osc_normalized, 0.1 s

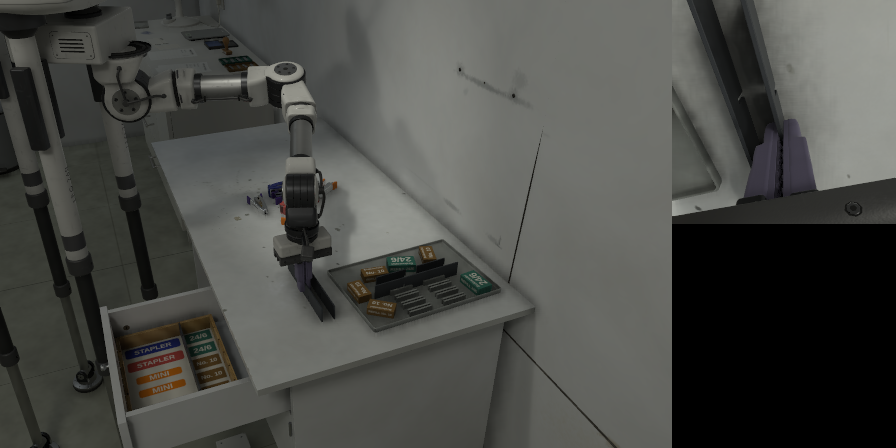R 673 -268 168, 0 1 -100, -88 -47 0, 2. Base. Camera 843 -1331 942, -8 86 -50, 100 9 0

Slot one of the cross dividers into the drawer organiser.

[-0.031, -0.006, 0.092, -0.001, 0.000, 0.027, 1.00, 0.000, 0.000, 0.000]
